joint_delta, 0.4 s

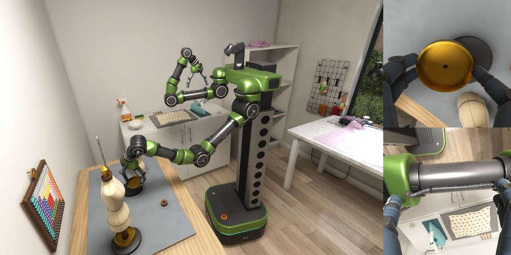R joints 2 79 131 1 110 -1, 252 -229 1283, 0 0 -100, 100 0 0, 126, tips 0 -75 146, 12 74 147, -12 74 147. L joints 13 49 75 26 -92 146, 740 326 944, 0 0 -100, 87 -49 0, 72, tips 0 43 145, 12 -46 146, -12 -46 147. Torso joints 485. Base. Camera 575 1137 1599, -17 -89 -43, -98 21 -5

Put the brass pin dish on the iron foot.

R500501501500499500500 L463524419521537438485t500486498i500512499m500511499 B500500500
